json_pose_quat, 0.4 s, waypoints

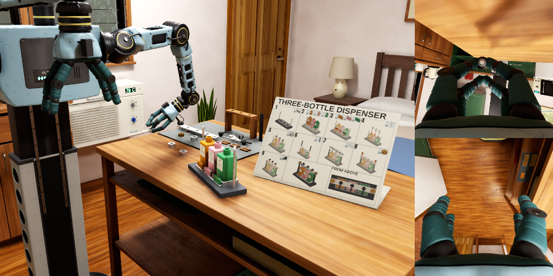R 555 -125 383, 0 0 -100, 0 100 0, 112, tips 19 -66 131, 19 66 131, -19 66 131, -19 -66 131. L -93 468 75, -33 -74 -58, 94 -32 -12, 5, tips 19 8 130, 19 -14 130, -19 -6 130, -19 4 130. Base. Camera 1277 -443 548, -70 64 -31, 67 74 1
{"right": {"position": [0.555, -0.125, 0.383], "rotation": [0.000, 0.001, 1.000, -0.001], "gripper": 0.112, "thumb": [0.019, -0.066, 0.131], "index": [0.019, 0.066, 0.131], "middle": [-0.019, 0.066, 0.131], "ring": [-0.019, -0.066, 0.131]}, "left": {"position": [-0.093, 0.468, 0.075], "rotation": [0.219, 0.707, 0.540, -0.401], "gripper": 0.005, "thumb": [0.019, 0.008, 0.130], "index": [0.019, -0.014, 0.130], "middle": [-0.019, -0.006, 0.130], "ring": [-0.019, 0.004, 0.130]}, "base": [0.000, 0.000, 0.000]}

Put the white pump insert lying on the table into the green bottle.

{"right": {"rotation": [-0.001, 0.001, 1.000, -0.001]}, "left": {"position": [-0.017, 0.438, 0.104], "rotation": [0.264, 0.818, 0.441, -0.260], "gripper": 0.000, "thumb": [0.018, -0.012, 0.119], "index": [0.019, 0.019, 0.110], "middle": [-0.019, 0.024, 0.109], "ring": [-0.019, -0.025, 0.109]}}
